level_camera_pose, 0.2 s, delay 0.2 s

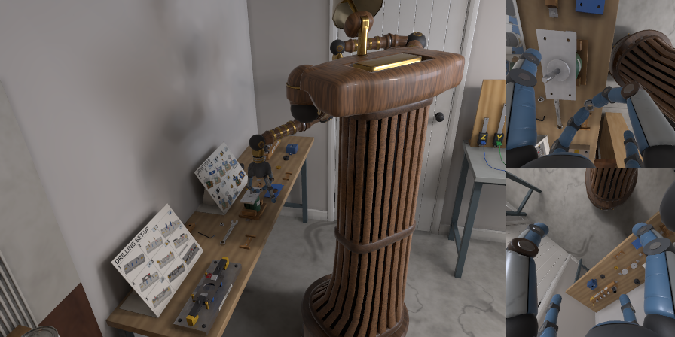R 425 664 2078, 0 100 0, -94 0 33, 195, tips 0 -110 179, 109 0 179, 0 109 179, -109 0 179. L -43 1021 1706, 0 100 0, 87 0 50, 16, tips 0 18 163, 121 0 175, -1 -18 163, -122 0 174. Base. Camera 1195, -4 46 89, 100 8 0
R606666769500600500406500533195t500500500i500500500m500500500r500500500 L489755677500600500587500550016t500500500i500500500m500500500r500500500 B500500500

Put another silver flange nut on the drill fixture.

L477742659500600500586500551001t500497498m500505497
